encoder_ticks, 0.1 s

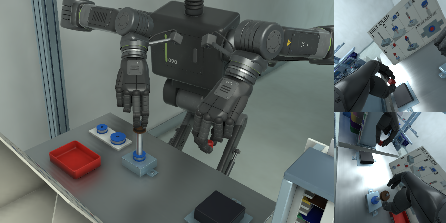R joints 116 5 -88 77 -99 67 -138, 557 126 147, 3 3 -100, 82 57 4, 44, tips 15 18 124, 24 77 125, 6 77 125, -10 40 66, -21 39 59. L joints -46 129 69 78 100 -66 15, 615 329 184, 0 0 -100, -98 19 0, 9, tips 15 -35 124, 24 -59 125, 6 -59 125, -10 -43 56, -22 -42 51. Torso joints 191. Camera 1181 540 588, -76 -42 -49, -50 86 5
3371,2109,1049,2924,921,2809,481,44,15,18,124,24,77,125,6,77,125,-10,40,66,-21,39,59,1520,3512,2836,2934,3191,1301,2214,9,15,-35,124,24,-59,125,6,-59,125,-10,-43,56,-22,-42,51,191

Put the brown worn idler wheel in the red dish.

3353,2113,1034,2943,899,2793,501,41,15,21,124,24,76,125,6,76,125,-11,40,66,-20,39,59,1520,3512,2836,2934,3191,1301,2214,0,15,-46,120,23,-53,123,5,-52,122,-10,-43,56,-22,-41,51,191
